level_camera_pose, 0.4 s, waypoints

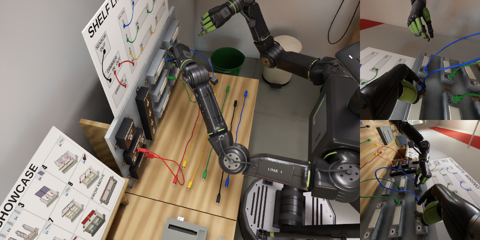R 58 745 1007, -76 65 4, -36 -37 -86, 7, tips 15 31 124, 15 63 125, 6 43 75, -10 40 66, -22 39 59. L -72 757 867, -64 61 47, -16 49 -86, 1, tips 16 -35 124, 16 -58 126, 7 -45 63, -10 -44 56, -22 -42 51. Base. Camera 1066, -4 80 60, 100 5 0
R514686502424565504464463414007t500500500i500500500m500500500r500500500l500500500 L482689467436561547484549414001t500500500i500500500m500500500r500500500l500500500 B500500500

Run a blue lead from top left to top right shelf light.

R514686502424565504464463414008i499501500l501501500 L480690467436559550480550416000t501479491i504522490m500500499r500500499l501501501
